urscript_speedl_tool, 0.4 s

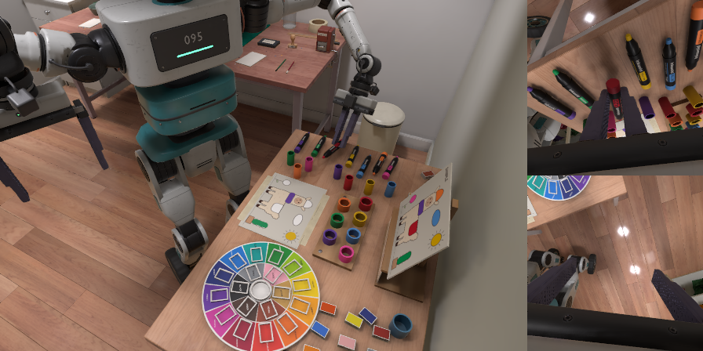R -377 422 438, 0 100 0, -81 0 -58, 128. L 238 709 878, -31 86 -42, 72 -7 -69, 19. Base. Camera 759, -2 70 72, 100 2 0

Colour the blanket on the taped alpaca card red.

speedl(in_tool([0.000, 0.000, 0.000, 0.00, 0.00, 0.00]), a=5) # right
rq_move(0) # right
speedl(in_tool([-0.172, 0.055, 0.004, -0.05, -0.24, 1.51]), a=5) # left
rq_move(254) # left
set_base([0.000, 0.000, 0.000])
